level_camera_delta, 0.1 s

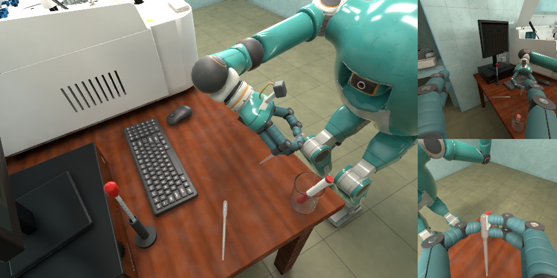R 152 385 334, 76 57 -32, -36 -4 -93, 8, tips 0 -18 130, 12 8 131, -12 8 131. L 346 207 187, -100 7 -5, -4 16 99, 126, tips 0 75 145, 12 -74 147, -12 -74 147. Camera 611, -8 73 68, 99 10 0

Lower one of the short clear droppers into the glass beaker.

R532485470494501483492t500504498i500496498m500497498 L500500500
